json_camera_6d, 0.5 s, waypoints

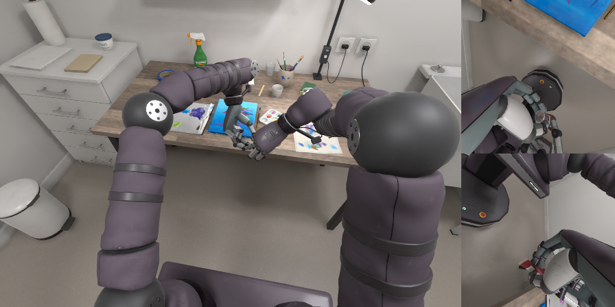R 100 -5 766, -22 26 94, -76 56 -33, 9, tips 15 29 139, 23 52 141, 7 55 140, -9 37 58, -23 36 51. L 78 -37 776, 62 78 -6, 62 -54 -58, 15, tips 15 -25 139, 24 -53 140, 7 -58 140, -9 -37 57, -23 -35 52. Camera 714, 0 -65 -76
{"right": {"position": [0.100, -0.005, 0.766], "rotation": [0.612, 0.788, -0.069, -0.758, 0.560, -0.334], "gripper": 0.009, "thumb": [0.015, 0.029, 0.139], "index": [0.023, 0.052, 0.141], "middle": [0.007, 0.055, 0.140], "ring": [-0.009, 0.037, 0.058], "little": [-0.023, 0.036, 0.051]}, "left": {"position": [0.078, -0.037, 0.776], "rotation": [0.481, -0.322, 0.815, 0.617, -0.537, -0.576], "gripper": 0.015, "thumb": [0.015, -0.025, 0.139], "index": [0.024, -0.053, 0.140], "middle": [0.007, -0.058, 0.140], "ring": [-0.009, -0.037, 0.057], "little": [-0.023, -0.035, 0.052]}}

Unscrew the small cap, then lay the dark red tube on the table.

{"right": {"position": [0.100, -0.005, 0.765], "rotation": [0.614, 0.787, -0.069, -0.757, 0.561, -0.334], "gripper": 0.000, "thumb": [0.016, 0.047, 0.134], "index": [0.022, 0.044, 0.137], "middle": [0.006, 0.049, 0.137], "ring": [-0.009, 0.037, 0.058], "little": [-0.023, 0.036, 0.051]}, "left": {"position": [0.078, -0.037, 0.775], "rotation": [0.458, -0.286, 0.841, 0.643, -0.547, -0.536], "gripper": 0.001, "thumb": [0.017, -0.036, 0.137], "index": [0.023, -0.049, 0.139], "middle": [0.006, -0.051, 0.137], "ring": [-0.009, -0.037, 0.057], "little": [-0.023, -0.034, 0.053]}}
